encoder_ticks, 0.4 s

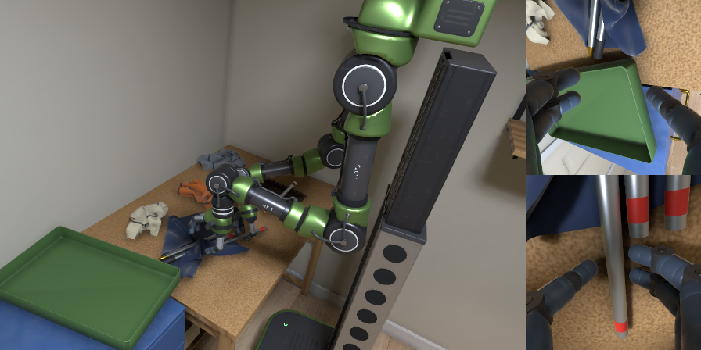R joints -26 6 68 32 -95 55, 380 -15 28, 3 -2 -100, 85 -53 4, 28, tips 0 -23 145, 12 22 146, -12 22 146. L joints 4 -14 117 -11 -111 -25, 419 248 193, 48 -7 -88, -82 33 -47, 59, tips 0 39 145, 12 -38 147, -12 -38 147. Torso joints 816. Base. Camera 36 956 939, 25 -81 -52, -92 -37 13
1752,2112,2818,2407,968,2669,28,0,-23,145,12,22,146,-12,22,146,2090,1889,3375,1928,787,1764,59,0,39,145,12,-38,147,-12,-38,147,816,0,0,2048

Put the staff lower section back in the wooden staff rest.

1751,2116,2803,2407,979,2664,23,0,-19,145,12,18,146,-12,19,146,2090,1889,3375,1928,787,1764,60,0,39,145,12,-38,147,-12,-38,147,816,0,0,2048
